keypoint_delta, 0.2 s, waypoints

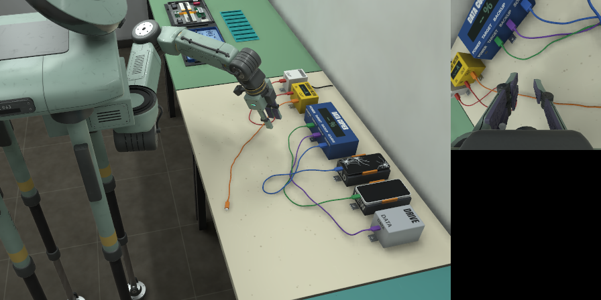R 147 875 1150, 37 91 18, -44 34 -83, 30. Base. Camera 972, 0 66 75, 100 0 0

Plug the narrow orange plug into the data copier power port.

R481502465512497489500500499 B501500500
